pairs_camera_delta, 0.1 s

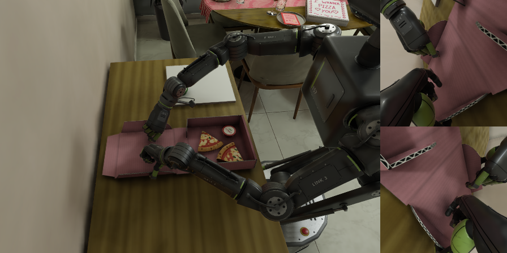R -166 18 1095, -60 34 72, -5 89 -46, 36, tips 13 10 112, 15 78 112, 6 44 74, -10 40 66, -22 40 59. L -148 149 969, -53 68 51, 31 71 -63, 42, tips 10 -8 111, 16 -86 115, 6 -43 75, -10 -40 66, -21 -39 60. Base. Camera 1683, 1 -62 -78

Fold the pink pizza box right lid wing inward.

R: position x=+3 y=+5 z=+2 rotation rx=+1.2 ry=+0.1 rz=-0.8 grip=+4 thumb thumb_x=-7 thumb_y=+1 thumb_z=-2 index index_x=+1 index_y=+11 index_z=+2 middle middle_x=+0 middle_y=+0 middle_z=+1 ring ring_x=+0 ring_y=+0 ring_z=+0 little little_x=+1 little_y=+0 little_z=+0 | L: position x=-4 y=-15 z=+8 rotation rx=+8.4 ry=-2.1 rz=-4.6 grip=-17 thumb thumb_x=-1 thumb_y=-5 thumb_z=-2 index index_x=-1 index_y=+4 index_z=-2 middle middle_x=+0 middle_y=-1 middle_z=+0 ring ring_x=+0 ring_y=+0 ring_z=+0 little little_x=+0 little_y=+0 little_z=+0 | base forward=+0 left=+0 turn_left=+0.0
